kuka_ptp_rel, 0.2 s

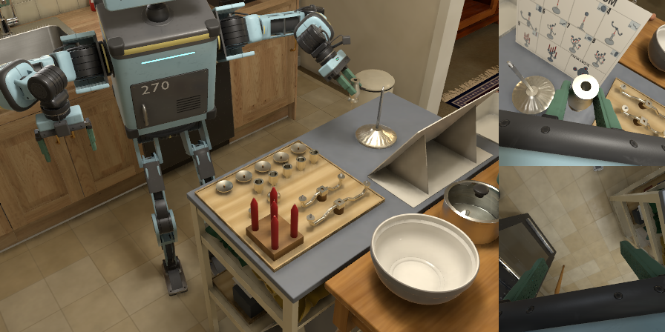R joints 134 72 -95 121 -74 101 -130, 378 -346 291, 0 0 -100, 0 100 0, 110. L joints 137 107 -107 139 45 -84 -112, 382 536 268, 60 47 -65, 61 -79 -1, 35. Torso joints 461. Base. Camera 1551 -259 1077, -73 26 -63, 37 93 -4

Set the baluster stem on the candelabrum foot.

R: PTP_REL {A1 0.17, A2 0.01, A3 0.11, A4 0.01, A5 0.10, A6 0.12, A7 0.03}
L: PTP_REL {A1 2.15, A2 5.96, A3 5.60, A4 -0.87, A5 4.61, A6 -1.57, A7 -8.29}
L: GRIP(0.0)
